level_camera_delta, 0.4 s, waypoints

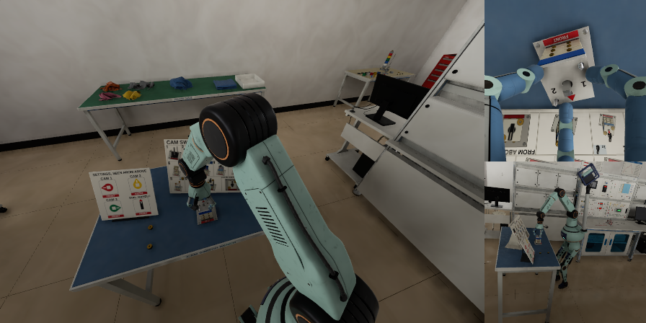R -176 645 416, 0 100 0, -87 0 49, 53, tips 0 -35 146, 29 18 146, -29 18 146. Base. Camera 748, 0 68 74, 100 0 0

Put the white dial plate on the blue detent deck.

R500501500500498500522t500488501i511505500m491504501 B500500500
